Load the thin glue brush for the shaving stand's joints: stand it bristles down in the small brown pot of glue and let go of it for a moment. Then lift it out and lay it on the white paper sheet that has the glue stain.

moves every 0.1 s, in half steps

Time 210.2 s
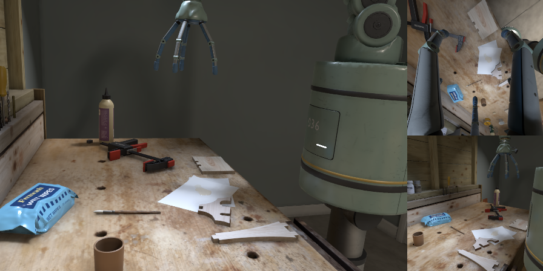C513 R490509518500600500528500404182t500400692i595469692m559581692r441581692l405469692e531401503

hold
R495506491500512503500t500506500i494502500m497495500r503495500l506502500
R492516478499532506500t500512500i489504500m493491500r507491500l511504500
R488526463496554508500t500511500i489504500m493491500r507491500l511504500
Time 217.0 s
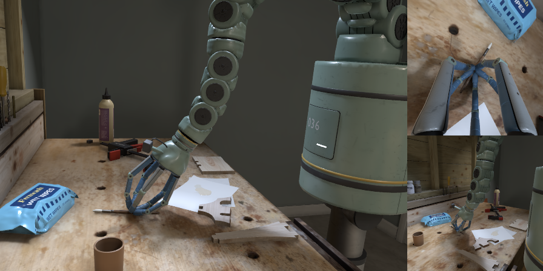C513 R464593446445583493514518597005t500492689i507498689m504505689r493510690l490497690e514476458

Rt500503499i494502498m497496498r506492497l509503497
Rt500499501i499500500m500500501r503496499l505502499
Ri499500500
Rt500499500i499500500
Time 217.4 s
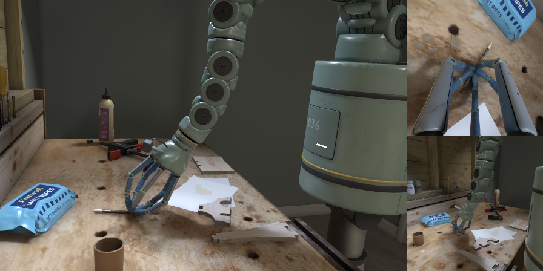C513 R464593446444583493514518597008t500491690i508497690m505506690r493510691l490497691e514476458

Rt500501499i498501499m498498499r504495498l506502498
Rt500506498i492503497m495493497r507490496l511504496
Rt500508497i488504495m493490495r510487494l515505494
hold
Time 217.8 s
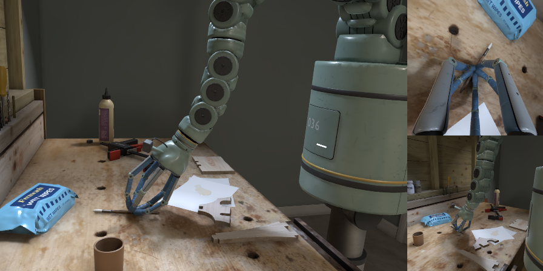C513 R464593446445583493514518597004t500493690i507498690m503504689r493509691l490497691e514476458

Rt500499500i498501499m500499499r504495498l506502498
Rt500499500i499500499
hold
Rt500501500
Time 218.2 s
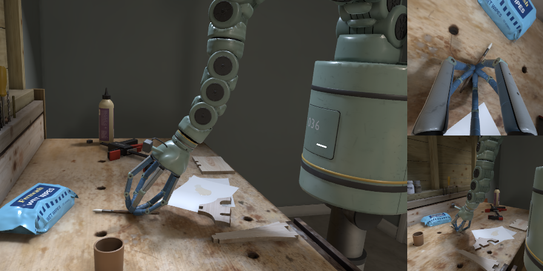C513 R464593446445583493514518597006t500491690i509497690m504506690r493510691l490497691e514476458

hold
Rt500505498i492502497m496494497r507490496l511504496
Rt500504499i494502498m496495498r506492497l510503497
Rt500501500i498501499m499499500r504495498l506502498
hold
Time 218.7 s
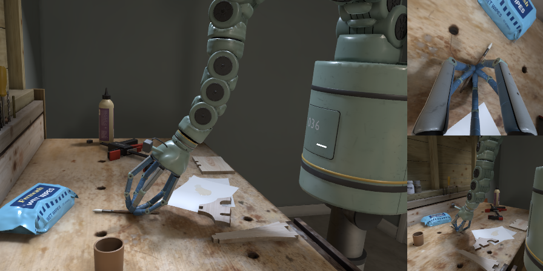C513 R464593446445583493514518597005t500492690i508497690m504505689r493510691l490497691e514476458

Rm499499500
hold
Rr504495498
hold
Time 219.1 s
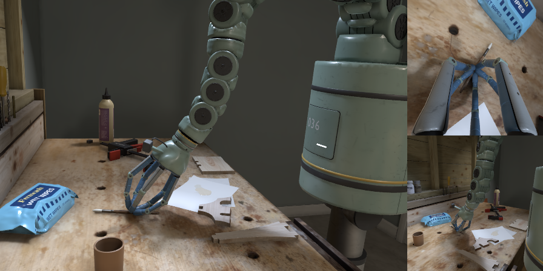C513 R464593446444583493514518597006t500492690i509497690m504505690r493510691l490497691e514476458

hold
Ri497501499
hold
R500500500
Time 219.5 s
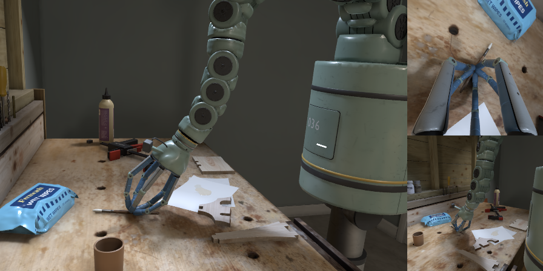C513 R464593446444583493514518597006t500492690i509497690m504505690r493510691l490497691e514476458

R500492500
R498482501
R498472501
R500468500m499499499e495472519
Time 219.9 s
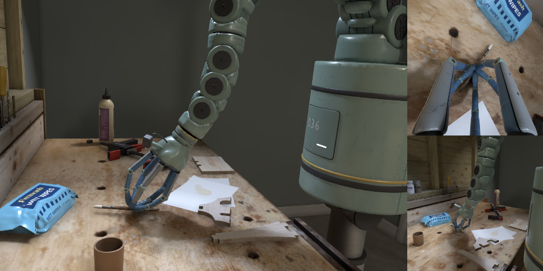C513 R464589446445583493514517597006t500492690i509497690m504505690r493510691l489497691e515473461

R498466501e490468519
R498472501e496474517
R501486502
hold
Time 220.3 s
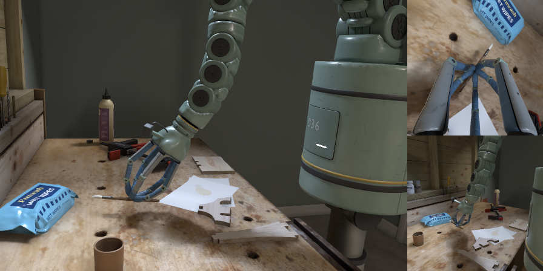C513 R464584446444583493514517597006t500492690i509497690m504505690r493510691l489497691e514468464

hold
hold
Ri496501499
R499494496503498500500
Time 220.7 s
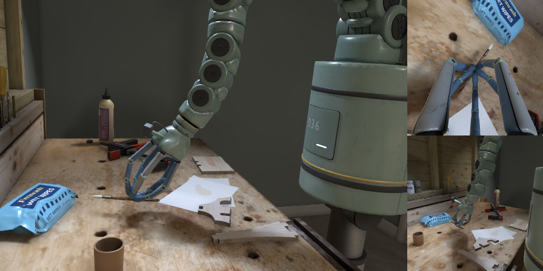C513 R464584447445583493514517598006t500492690i509497690m504505690r493510691l489497691e514468464

R500482490507492499500
R500474482514486499500
R499476477519480498500
R497480471523476497500
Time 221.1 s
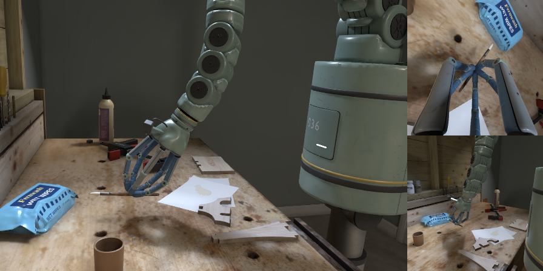C513 R464579443446584496502506600006t500492690i509497690m504505690r493510691l489497691e512462458

R499482470526474497500
R499482467526474497500
R499482467525472495500
R497482468525472495500
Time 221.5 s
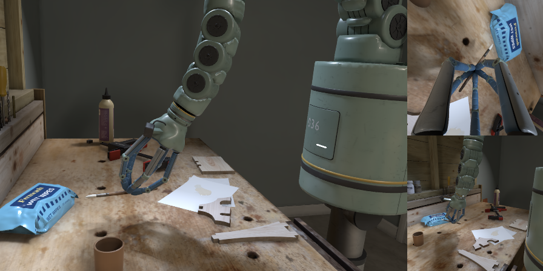C513 R463575436448586502482487598006t500492690i509497690m504505690r493510691l489497691e511457443

R499480470525472495500
R499480467525474492500
R496478470525474492500
R497480468523472494500
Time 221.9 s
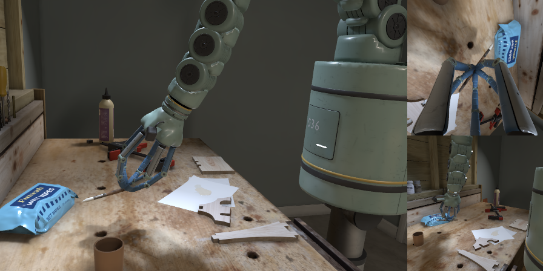C513 R463571430451587508462471588006t500492690i509497690m504506690r493510691l490497691e515452426

R499480470522474495500
R497480468521474493500
R496480467522472492500
R497480468524472491500
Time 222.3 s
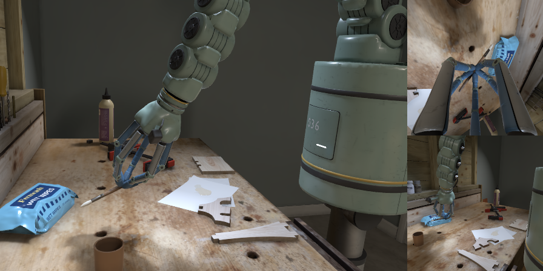C513 R463567424454588512445460573006t500492690i509497690m504506690r493510691l489497691e517449420

R500480469524472491500
R501480470524470491500
R499480467524470491500
R499480467525470490500
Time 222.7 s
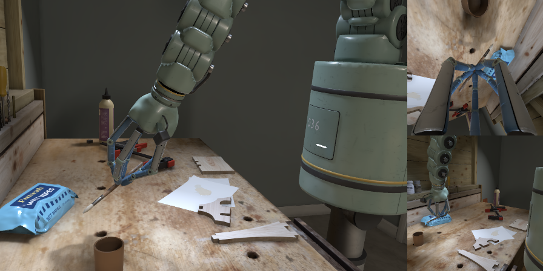C513 R463562417457589518428455553006t500492690i509497690m504506690r493510691l489497691e518446416

R499482467525470490500
R496482467524470491500
R499484470522470489500
R498484466522470489500
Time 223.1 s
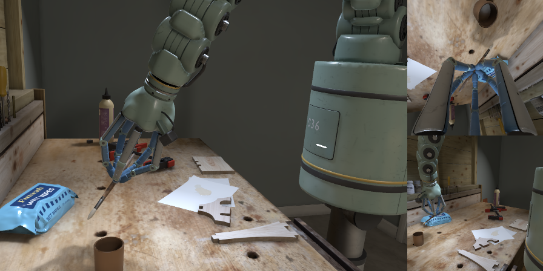C513 R463559411460589523415455528006t500492690i509497690m504506690r493510691l490497691e520446409

R499484470522472489500
R499486467522472489500
R497486468521470488500
R498488466521470488500
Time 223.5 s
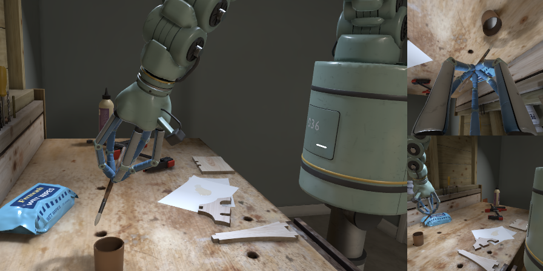C513 R463556405463588528409460506006t500492690i509497690m504506690r493510691l489497691e522447401

R497490468521472488500
R499494470520472486500
R497496474518476488500
R497496477515480490500
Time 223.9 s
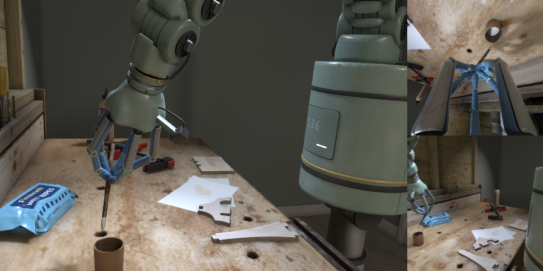C513 R463554399466588534406471480006t500492690i509497690m504506690r492510691l490497691e523451394

R500502482512484493500
R500504487508488494500
R499502493
R500500497502496499500
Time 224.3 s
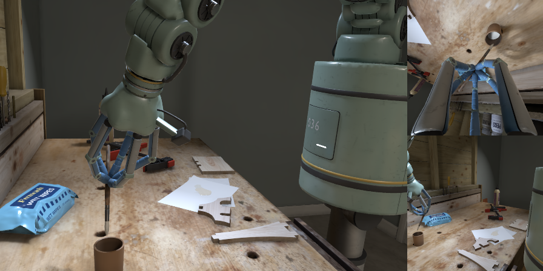C513 R463555396467587536407477472006t500492690i509497690m504506690r492510691l490497691e523455391

hold
hold
hold
R502512499
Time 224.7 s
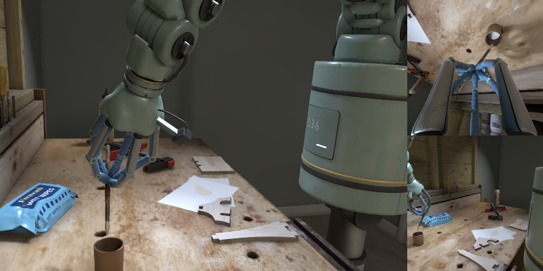C513 R463555396467587536407477471006t500492690i509497690m504506690r492510691l490497691e524454391

R503526495503498500500
R504538492
R504546489
R504546489500498500500
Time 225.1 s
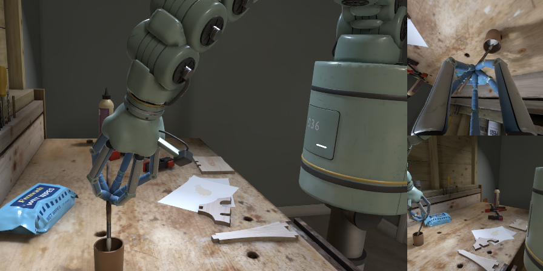C513 R464563395467587537407477470006t500492690i509497690m504506690r492510691l490497691e524462389

R504540489
R504536492
R502530493
R501522494
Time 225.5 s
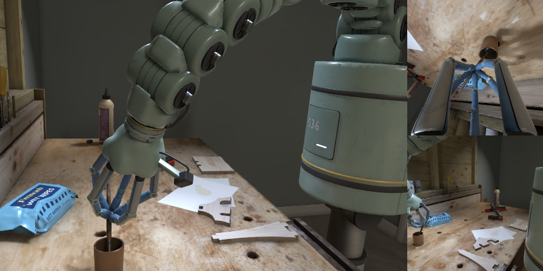C513 R464570393467587537407478469006t500492690i509497690m504506690r492510691l490497691e524470388

R502518496t500500499m500500499
Rt500495501i502499500m503504501r500499499l500500499
Rt500485501i513496501m509513502r494508500l489496500
Rt500479501i520494501m513518502r490514500l482494500
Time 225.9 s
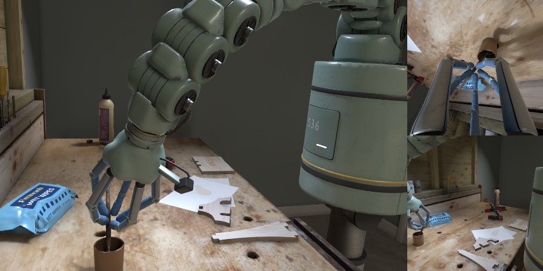C513 R464572392466587537408477469022t500482691i515495691m510513691r490514691l484495691e525472388

Ri518494501m511515501r490514501l482494501
Rt500491500
Rr498503500l496499500
Rm501501500
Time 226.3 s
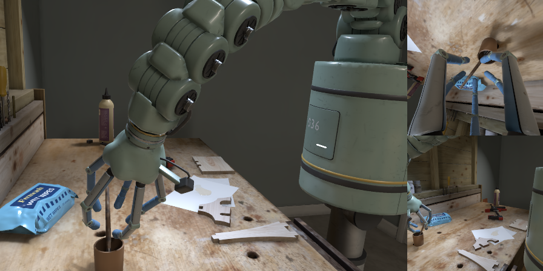C513 R465572392466587537408477469050t500469691i530490691m518525692r482525692l470490692e525472388

hold
hold
hold
hold
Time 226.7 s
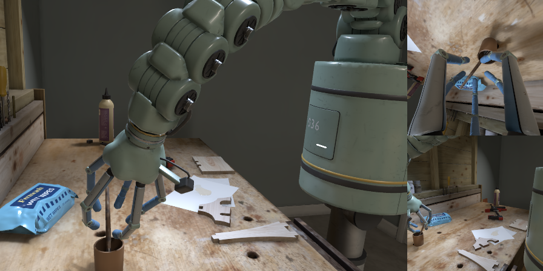C513 R465572392466587537408477469050t500469691i530490692m518525692r482525691l470490692e525472388

hold
hold
hold
R498504501491502502500t500504500i496501500m498497500r502497500l504501500
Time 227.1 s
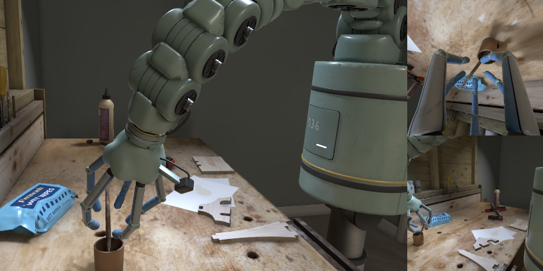C513 R464572392466587536408477470050t500469691i530490692m518525692r482525691l470490692e525472388

R495506504484504503500t500504499i494502498m496495498r503495498l506502498
R495502504481506502500t500501500i498501500m499498500r501498500l502501500
R496502501483504501500t500504500i496501500m497496500r502497500l504501500
R498500501490502500500t500503501
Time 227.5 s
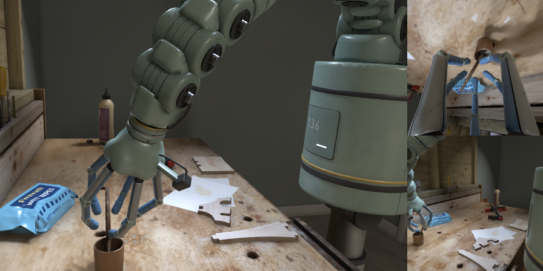C513 R463573392466590527407472476040t500473691i525492691m515521691r484521691l475492691e523467392

Rt500504500i496501500r502497500l504501500
Rt500501500i499500500r501499500
Rt500505498i493502498m495494498r505494498l508502498
Rt500502500i499500500m499499500r501499500l501500500
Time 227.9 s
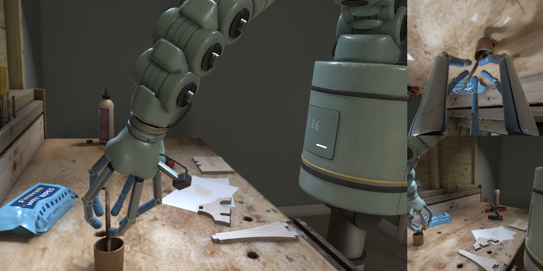C513 R464573392466590526407472476030t500478690i520494690m512516690r488517690l481494690e522466393

Rt500506501i494502501m496495501r503495501l505502501
Rt500509501i492503501m495493501r505493501l508503501
Rt500511500i490503500m493491500r506491500l510503500
Rt500503499i497501499m498497499r502497499l504501499
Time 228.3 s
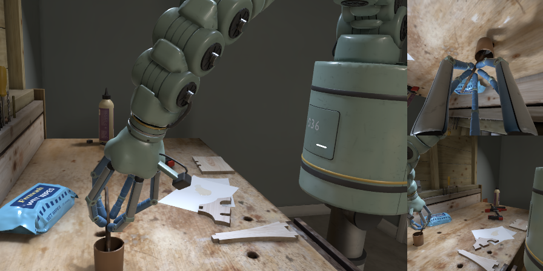C513 R464573392466590526407472476013t500488691i512496691m506509691r492512692l487496692e522466393

Rt500506497i491503496m495493496r506492496l510503496
Rt500510496i486505494m492488494r510486493l516505493
Rl516505494
hold
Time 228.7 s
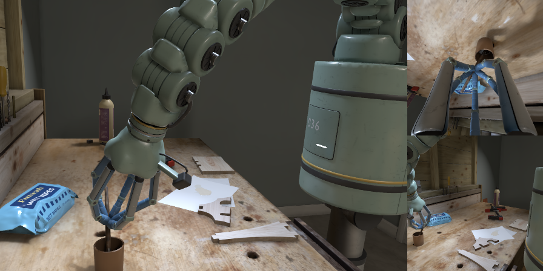C513 R464573392466590526407472476004t500493689i507498689m503504689r493510691l489496691e522466393

Rt500499501i499500500m500500501r504495498l506502498
hold
Rm499499500
Rl506502498
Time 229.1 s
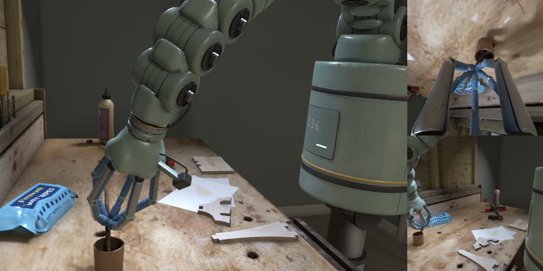C513 R464573392466590526407472476007t500491690i509497690m504505690r492510691l489496691e522466392

Rt500504498i493502497m495494497r507490496l511504496
Rt500507497i489504495m493490495r509487494l515505494
hold
Rt500499501i499500500m500500499r504495498l506502498
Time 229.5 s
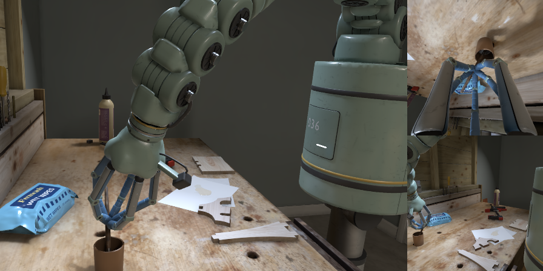C513 R464573392466590526407472476003t500493689i508497690m502502689r493510691l489496691e522466392

Rt500499500m501501500
Ri499500499
Rt500502499i495502498m499498499r505493497l508503497
Rt500506497i489503495m495493496r509488494l514505494
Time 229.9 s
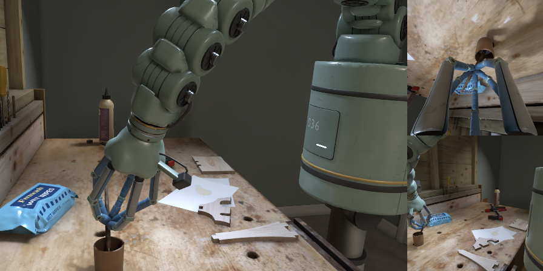C513 R464573392466590526407472476004t500492690i509497690m502503689r493510691l489496691e522466392

Rt500507497i488504495m495492496r509487494l515505494
Rt500503499i494502497m498497499r506491496l510503496
Rt500499501i499500500m501501501r504495498l506502498
hold
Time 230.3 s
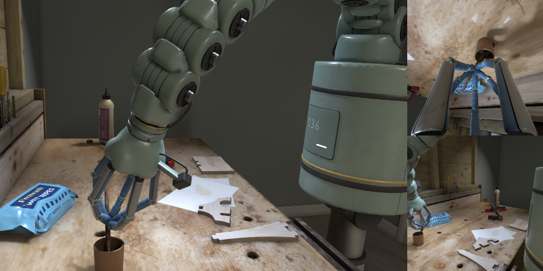C513 R464573392466590526407472476004t500491690i510497690m502503689r493510691l489496691e522466392

hold
Rt500502499i495502498m499498499r505493497l508503497
Rt500507497i489504495m495494497r509488494l514505494
Ri488504495m495493496r509487494l515505494
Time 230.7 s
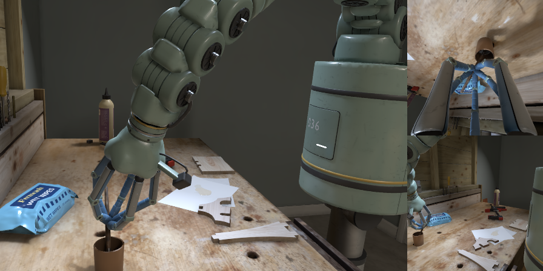C513 R464573392466590526407472476003t500492690i509497690m501502688r493510691l489496691e522466392

Rt500503499i494502497m498498499r506491496l510503496
Rt500499500i499500499m501502501r504495498l506502498
hold
hold
